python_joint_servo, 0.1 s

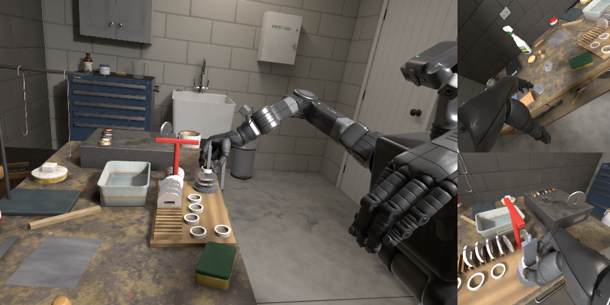R joints 136 67 -124 122 -125 61 -58, 550 -280 85, 40 41 -82, 72 -69 0, 21, tips 16 20 124, 15 68 125, 7 45 66, -10 42 59, -21 40 53. L joints -28 110 85 123 100 -95 53, 380 281 238, 0 0 -100, -100 0 0, 96, tips 15 12 123, 21 -106 124, 4 -106 125, -13 -107 122, -28 -104 102. Torso joints 178. Base. Camera 657 542 411, -19 -93 -32, -98 16 12
right.servo_j([2.382, 1.161, -2.156, 2.130, -2.173, 1.070, -1.017])
right.gripper.move(0.021)
right.move_thumb(0.016, 0.020, 0.124)
right.move_index(0.015, 0.068, 0.125)
right.move_middle(0.007, 0.045, 0.066)
right.move_ring(-0.010, 0.042, 0.059)
right.move_little(-0.021, 0.040, 0.053)
left.servo_j([-0.484, 1.912, 1.491, 2.152, 1.744, -1.666, 0.927])
left.gripper.move(0.096)
left.move_thumb(0.015, 0.012, 0.123)
left.move_index(0.021, -0.106, 0.124)
left.move_middle(0.004, -0.106, 0.125)
left.move_ring(-0.013, -0.107, 0.122)
left.move_little(-0.028, -0.104, 0.102)
torso.move(0.178)
base.move(0.000, 0.000, 0.000)

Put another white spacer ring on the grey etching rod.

right.servo_j([2.352, 1.164, -2.163, 2.137, -2.214, 1.058, -0.990])
right.gripper.move(0.006)
right.move_thumb(0.016, 0.025, 0.123)
right.move_index(0.016, 0.062, 0.124)
right.move_middle(0.007, 0.044, 0.066)
